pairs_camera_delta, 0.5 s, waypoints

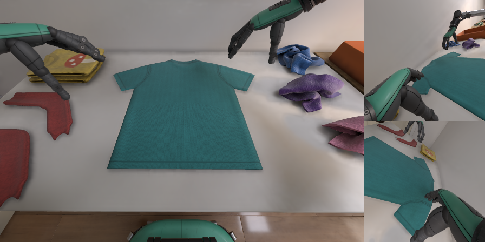R 210 -196 393, 0 60 80, -95 -25 19, 96, tips 15 -12 123, 21 106 124, 4 106 125, -13 107 122, -28 104 102. L -228 -106 296, 44 49 75, -48 84 -26, 96, tips 15 12 123, 21 -106 124, 4 -106 125, -13 -107 122, -28 -104 102. Base. Head 0 32. Camera 1086, 0 -59 -80

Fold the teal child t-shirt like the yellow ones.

R: position x=+0 y=-1 z=+3 rotation rx=-0.2 ry=+0.0 rz=+0.0 thumb thumb_x=+0 thumb_y=+0 thumb_z=+0 index index_x=+0 index_y=+0 index_z=+0 ring ring_x=+0 ring_y=+0 ring_z=+0 little little_x=+0 little_y=+0 little_z=+0 | L: position x=+0 y=-1 z=+3 rotation rx=-0.2 ry=+0.2 rz=+0.0 index index_x=+0 index_y=+0 index_z=+0 middle middle_x=+0 middle_y=+0 middle_z=+0 | base forward=+1 left=+0 turn_left=-0.1
